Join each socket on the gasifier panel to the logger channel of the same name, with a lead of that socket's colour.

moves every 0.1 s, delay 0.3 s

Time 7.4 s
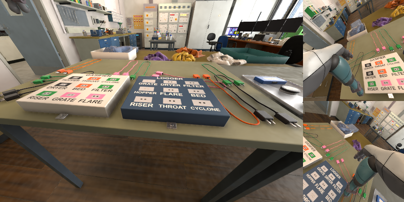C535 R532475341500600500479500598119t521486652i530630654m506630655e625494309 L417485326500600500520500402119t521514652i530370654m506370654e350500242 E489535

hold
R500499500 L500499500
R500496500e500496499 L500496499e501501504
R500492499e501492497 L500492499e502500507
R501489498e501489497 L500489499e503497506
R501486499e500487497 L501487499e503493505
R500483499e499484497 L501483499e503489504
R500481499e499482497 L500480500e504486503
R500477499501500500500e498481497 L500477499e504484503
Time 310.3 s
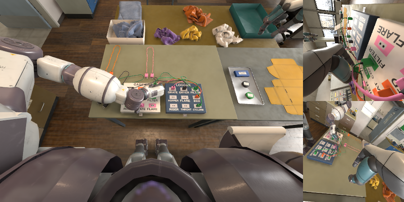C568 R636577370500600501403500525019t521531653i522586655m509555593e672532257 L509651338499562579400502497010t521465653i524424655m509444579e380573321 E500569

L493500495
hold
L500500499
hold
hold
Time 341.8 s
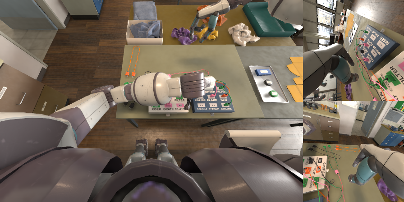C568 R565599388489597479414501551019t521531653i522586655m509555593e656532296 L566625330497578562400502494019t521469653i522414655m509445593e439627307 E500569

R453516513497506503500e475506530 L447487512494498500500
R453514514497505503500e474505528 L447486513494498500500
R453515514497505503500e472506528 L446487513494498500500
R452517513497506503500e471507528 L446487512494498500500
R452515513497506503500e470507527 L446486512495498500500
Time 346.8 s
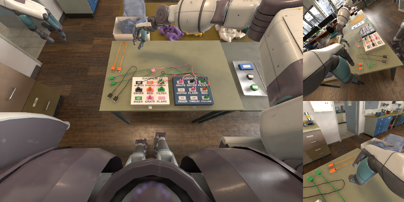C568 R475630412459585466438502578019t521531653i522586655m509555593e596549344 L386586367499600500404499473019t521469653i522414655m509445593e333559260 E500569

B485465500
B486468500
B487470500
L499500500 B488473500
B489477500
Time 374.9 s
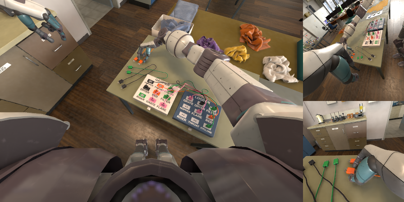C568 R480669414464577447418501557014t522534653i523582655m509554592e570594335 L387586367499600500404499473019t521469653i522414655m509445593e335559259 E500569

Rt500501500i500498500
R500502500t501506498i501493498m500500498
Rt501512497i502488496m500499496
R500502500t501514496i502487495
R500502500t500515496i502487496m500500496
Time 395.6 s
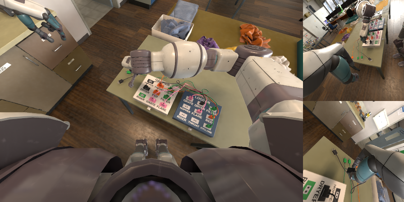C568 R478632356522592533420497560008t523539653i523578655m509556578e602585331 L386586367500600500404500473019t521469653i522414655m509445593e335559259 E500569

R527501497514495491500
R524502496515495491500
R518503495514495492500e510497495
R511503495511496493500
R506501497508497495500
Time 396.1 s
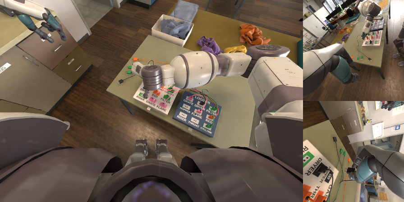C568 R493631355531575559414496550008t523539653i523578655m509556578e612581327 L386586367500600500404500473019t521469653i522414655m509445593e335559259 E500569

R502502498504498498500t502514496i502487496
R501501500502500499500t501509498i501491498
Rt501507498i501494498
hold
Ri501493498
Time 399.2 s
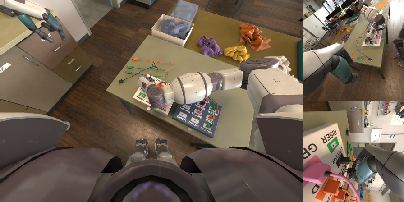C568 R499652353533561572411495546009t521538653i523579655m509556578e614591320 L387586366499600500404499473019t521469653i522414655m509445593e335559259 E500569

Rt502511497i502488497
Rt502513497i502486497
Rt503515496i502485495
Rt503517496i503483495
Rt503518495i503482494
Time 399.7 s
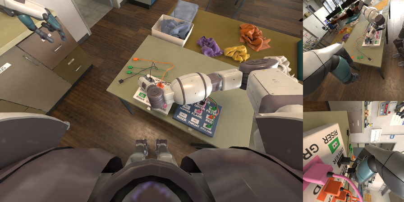C568 R499653353533561572411494545008t520539653i524579655m509556578e614592320 L387586367499600500404499473019t521469653i522414655m509445593e335559259 E500569

hold
R501503501
hold
hold
hold
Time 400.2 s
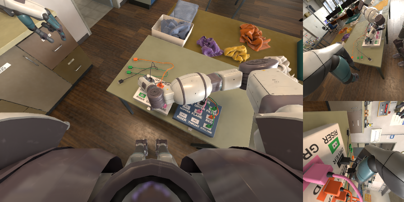C568 R499653353533561572411494545008t520539653i523578655m509556578e614592320 L387586367499600500404499473019t521469653i522414655m509445593e335559259 E500569

R501500500
R500498500500500500500
R500498500501500502500
R500498499502500505500t503513497i502488497
Rt502508498i501492498
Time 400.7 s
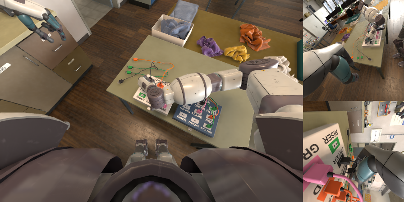C568 R499653353533561572411494545007t519539653i523578655m509556578e614592320 L387586367499600500404499473019t521469653i522414655m509445593e335559259 E500569

R501500499
hold
Rt502509498
hold
hold
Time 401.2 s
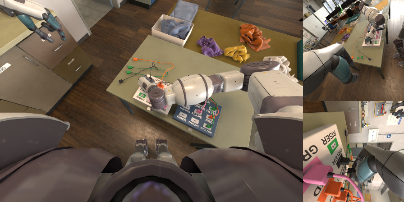C568 R498652353530561573412490545008t520538653i524578655m509556578e616592318 L386586366499600500404499473019t521469653i522414655m509445593e335559259 E500569

R500501500
R500503500e498499502
R500504500
R500503500
R500503500t502510498i501491498
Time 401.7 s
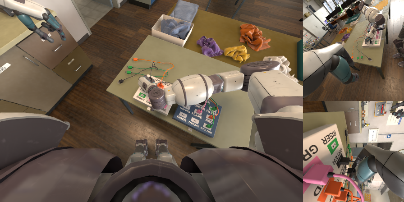C568 R499653353530561573411490545009t520538653i523578655m509556578e616593318 L387586366499600500404499473019t521469653i522414655m509445593e335559259 E500569

Rt503512497i502489497
R500500500t503513497i502487497
Rt503514496i502486496
hold
Ri502486496
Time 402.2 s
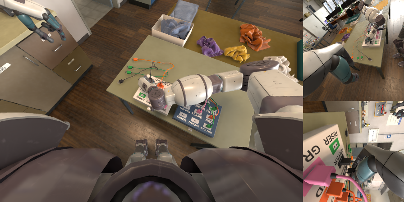C568 R498654353530561574411490545008t520539653i523579655m509556578e615593319 L387586366499600500404499473019t521469653i522414655m509445593e335559259 E500569

hold
hold
R501502500t502510497i501489497m500500499
R500503500t502509498i501491498
hold
Rt502511498i502488497m500500501
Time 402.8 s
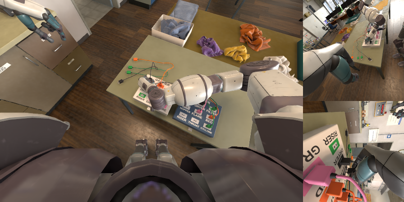C568 R498653353530561573411490545008t520539653i523578655m509556578e615593318 L387586366499600500404499473019t521469653i522414655m509445593e335559259 E500569

R501502501t502513497i502486496
Rt503515496i503484495
Rt503516495i503482494
Rt503518495i503480494
hold
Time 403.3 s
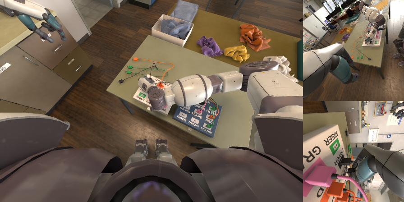C568 R498654353530561573412489545008t520540653i523579655m509556578e615593318 L387586366499600500404499473019t521469653i522414655m509445593e335559259 E500569

R501502501500502500500
R500503501500504500500
hold
R501503501500501500500
hold
hold
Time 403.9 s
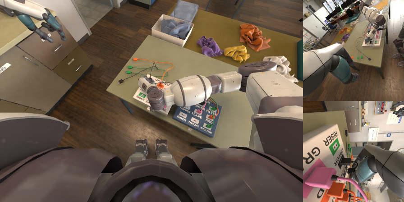C568 R498654353532561573412489547007t520540653i523579655m509556579e614594318 L387586366499600500404499473019t521469653i522414655m509445593e335559259 E500569

hold
R501505501500500501500
R501507501500501501500
R502508501501501501500
R502509501501501501500
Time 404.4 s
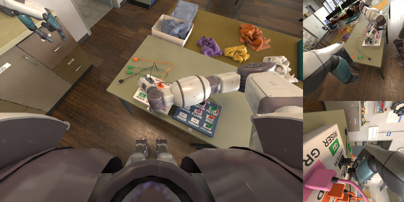C568 R498654353533560573413489549007t519540653i523579655m509556579e614595318 L387586366499600500404499473019t521469653i522414655m509445593e335559259 E500569

R502510502500501501500
R502510502500501501500
R503509502500501501500
hold
hold
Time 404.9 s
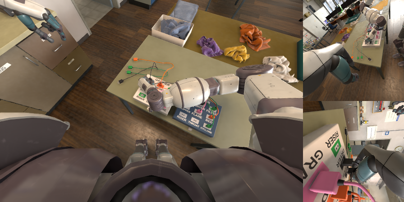C568 R498656353532560573415486550006t517541653i523580655m509556579e614597317 L387586367499600500404500473019t521469653i522414655m509445593e335559259 E500569

hold
hold
R502505501t507514496i503481494m500500501
R501503501t506505499i502490497m500500502
R501502501t505495500i500500499m500499507e500497502
R501499501t505492501i500503500m499499512e500495503
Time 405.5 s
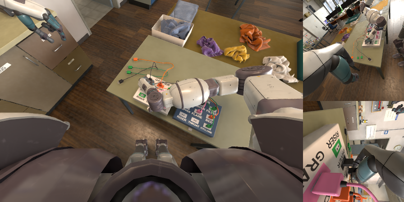C568 R498656353532560573415484551006t516541652i523580655m509556579e614598316 L387586367499600500404500473019t521469653i522414655m509445593e335559259 E500569

R501491504497498497500t504492501e502487507
R501484506494496493500t502493501i500502500m500500506e503478513
R501482506492495492500m500500503
R501486505493496493500t500498500
R500492503496498496500t499501500
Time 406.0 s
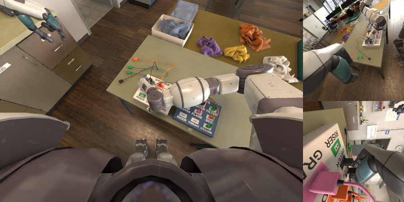C568 R499655353533561572414487550013t521535653i523583655m508554590e614595318 L387586366499600500404499473019t521469653i522414655m509445593e335559259 E500569

R500498501498499499500t499502500i499499500
R500500500i500499500
hold
Rt500502500i500497500
Rt500506500i500494500
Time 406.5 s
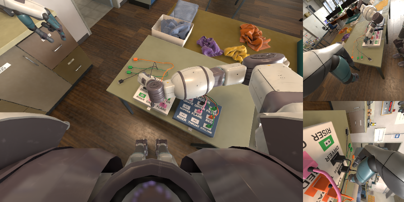C568 R499649355535564568411500545017t522531653i523584655m508554593e615587322 L387586367499600500404499473019t521469653i522414655m509445593e335559259 E500569

Ri501494500
Rt500505500i501494500
R500501500t500505500i501494500
Rt500505500i501494500
Rt500505500i501494500
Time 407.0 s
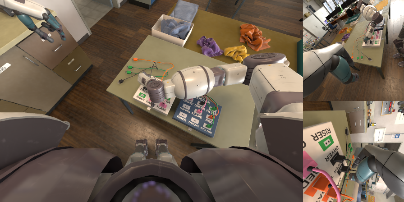C568 R499649356535564568411500545009t522537654i523578655m508554593e615587322 L387586367499600500404499473019t521469653i522414655m509445593e335559259 E500569

R500501500t500505500i501494500
R500502499t499505500i500494500
R500504499t499505499i500494499
R501507500t500506499i500498499
R503509500
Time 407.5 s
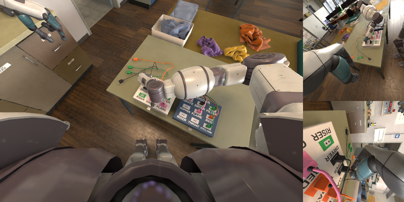C568 R499649356535564568411500545000t522544654i525570655m508554593e615587322 L387586367499600500404499473019t521469653i522414655m509445593e335559259 E500569

R504510499t502502500i501495499
R504511499t503504498i502490497m500500498
R504513499t503509497i502485496m500499496
R504513500t504511496i503484495
R505512500m500500496e500501500
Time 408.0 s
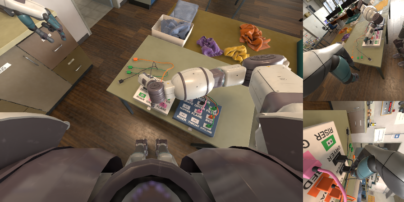C568 R499651356534564569411499545000t519549653i524570656m508554593e615588322 L387586367499600500404500473019t521469653i522414655m509445593e335559259 E500569

R505512499498501499500m500500496
Rm500500496
Rm500500496
Rm500500496
hold
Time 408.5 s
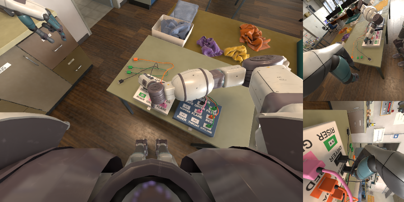C568 R500652356534564569411498545000t519550652i524570656m508554587e615588322 L387586367500600500404499473019t521469653i522414655m509445593e336560260 E500569

Rm500500497
Rt504509498m500501497
R504509500t503505499i502489497m500501500
R503506500499500499500t503493501i500502499m500500507
R501503500t503483501i499514499m500500511
R500500500499500500500t503481500i498519499m500500510
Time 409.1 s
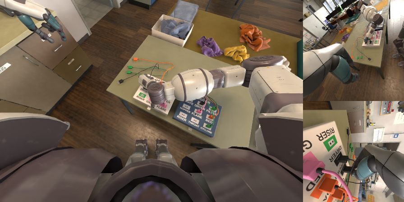C568 R500652356534564569411498546000t519550652i524570656m508554580e615588322 L387586367500600500404499473019t521469653i522414655m509445593e335559259 E500569

R499493500t500487500i498517498
R499484500t500495500
R498472497i500500499m500500501e499487507
R496464492i500497501e496485510
R495463490e494487510
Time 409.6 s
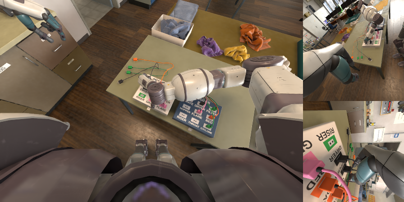C568 R499651354534564569411498546019t522531653i523587655m508554592e615588321 L386586366499600500404499473019t521469653i522414655m509445593e335559259 E500569

R495467489e492491509
R495477491e492494507
R496486495
R499493498
R500498498
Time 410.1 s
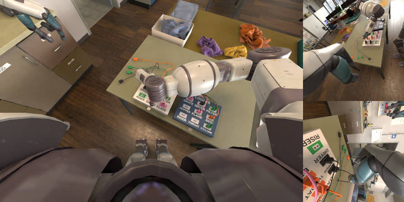C568 R497633351534564569411498545019t522530653i522586655m509554593e614582325 L386586366499600500404500473019t521469653i522414655m509445593e335559259 E500569

hold
hold
hold
hold
hold
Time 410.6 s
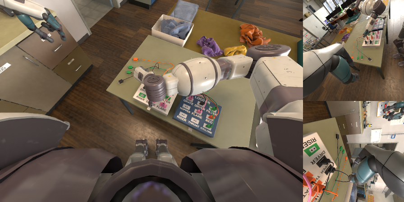C568 R496628349534564569411498546019t522530653i522586655m509554593e612581327 L387586366499600500404499473019t521469653i522414655m509445593e335559259 E500569

hold
R500502500
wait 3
R497500504497504502500
R494500510493508504500
R490501518490511506500
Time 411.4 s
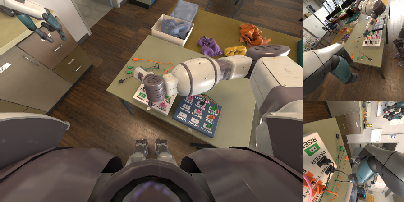C568 R496629350534564569411498546019t522530653i522586655m509554593e612581327 L387586366499600500404499473019t521469653i522414655m509445593e335559259 E500569

R486501523488512507500e484504507
R485501525488513508500e484504507
R485501525489513509500e485505505
R485503525490513510500e486508503
R485502525491512511500e487509502
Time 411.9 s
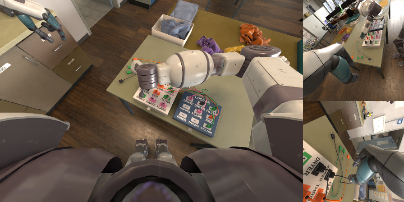C568 R492629357538578551421499561019t522530653i522586655m509554593e607583329 L387586366499600500404499473019t521469653i522414655m509445593e335559259 E500569

R486502525491512511500e488509501
R487502526491513511500e488509501
R487503526492513511500e489510500
R487503525493512512500e489511499
R487502524494512512500e490511498
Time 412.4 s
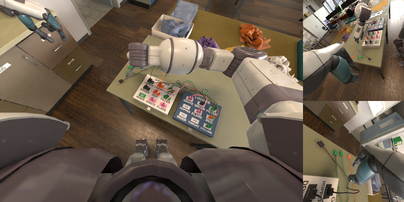C568 R483631370531592525438499578019t522530653i522586655m509554593e599587331 L387586366499600500404499473019t521469653i522414655m509445593e335559259 E500569

R488504524494512512500e490512497
R488507523495512513500e491514495
R489509523495513514500e492515494
R490513521496513514500
R491516519497512514500
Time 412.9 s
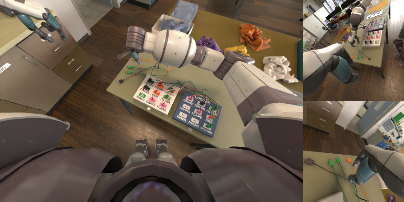C568 R475633382513599506458500591019t522530653i522586655m509554593e592592331 L386586366499600500404499473019t521469653i522414655m509445593e335559259 E500569

R493520515497512514500
R495522513498513514500
R497525509499513514500
R498527506499513514500
R499528504500513514500e503526476
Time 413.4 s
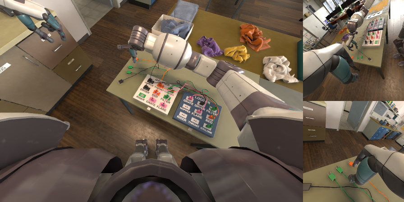C568 R470642392488599497481501598019t522530653i522586655m509554593e588602326 L387586366499600500404499473019t521469653i522414655m509445593e335559259 E500569

R501528502501512514500e504525474
R502525501502512515500e504527472
R502521500502513514500e502526471
R501516499502511512500
R500508499502508509500
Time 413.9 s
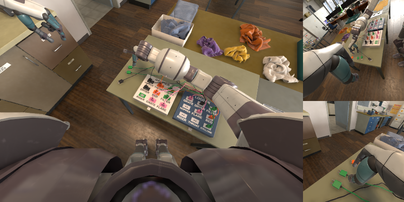C568 R468656395462592501505501600019t522530653i522586655m509554593e589616314 L387586367500600500404500473019t521469653i522414655m509445593e335559259 E500569

R500506499501504505500
R500503500
hold
hold
R500501499500501500500
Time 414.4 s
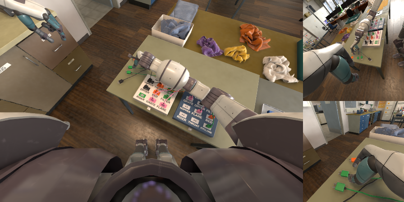C568 R468662396448585509519501598019t522530653i522586655m509554593e589626303 L387586367500600500404500473019t521469653i522414655m509445593e335559259 E500569

hold
hold
hold
hold
hold
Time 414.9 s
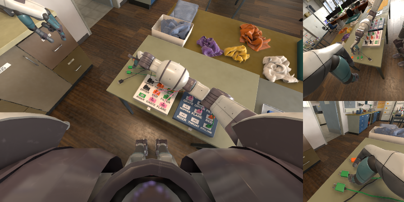C568 R468662396448585510520501598019t522530653i522586655m509554593e589626303 L387586367499600500404499473019t521469653i522414655m509445593e335559259 E500569

Re504495506
Re509486514
Re512480518
Re512477519
Re511477519
R501501500e510478518
Re506485512
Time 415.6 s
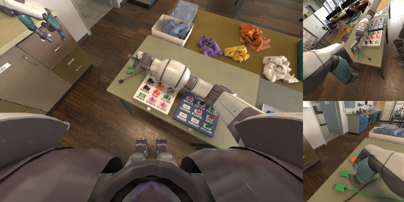C568 R468661396448585510520501598019t522530653i522586655m509554593e592621307 L387586366499600500404499473019t521469653i522414655m509445593e335559259 E500569

hold
hold
hold
R496504500500498502500
R491509501501496505500
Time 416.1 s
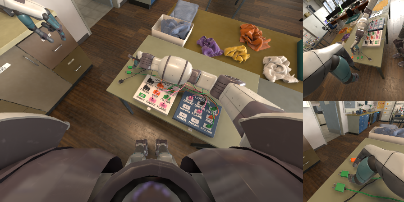C568 R468662396448585510520501598019t522530653i522586655m509554593e595613314 L387586366499600500404499473019t521469653i522414655m509445593e335559259 E500569

R487516501501495507500
R486518501501495507500
R491516501500495506500
R496511500500496505500
R499505501
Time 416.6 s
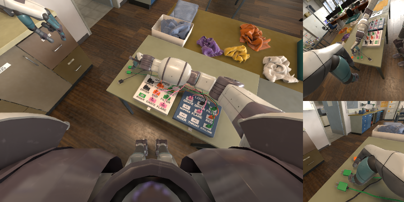C568 R464665396442581508515501599019t522530653i522586655m509554593e594615313 L387586366499600500404499473019t521469653i522414655m509445593e335559259 E500569

R499505500500500501500
Rt499500500
R499505499500500500500
hold
Rt498500500
